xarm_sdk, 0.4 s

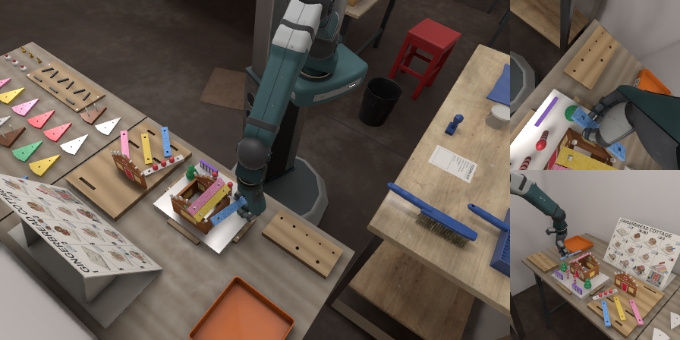R 338 -445 116, -54 -19 -82, 81 12 -57, 18, tips 15 30 124, 21 62 125, 4 63 125. Base. Camera 766 -730 941, -49 37 -79, 53 85 7
arm.set_servo_cartesian([338.2, -444.5, 116.0, -145.2, 5.1, 101.7])
arm.set_gripper_position(156)
arm.move_thumb(15.0, 29.8, 123.9)
arm.move_index(21.5, 62.1, 125.2)
arm.move_middle(3.7, 62.8, 125.0)
base.move(0.0, 0.0, 0.0)

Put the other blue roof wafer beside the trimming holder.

arm.set_servo_cartesian([363.5, -404.5, 101.6, -153.1, 10.9, 85.3])
arm.set_gripper_position(27)
arm.move_thumb(17.1, 45.4, 119.5)
arm.move_index(20.8, 52.0, 122.0)
arm.move_middle(4.0, 57.7, 123.1)
base.move(-0.1, 0.0, 0.0)
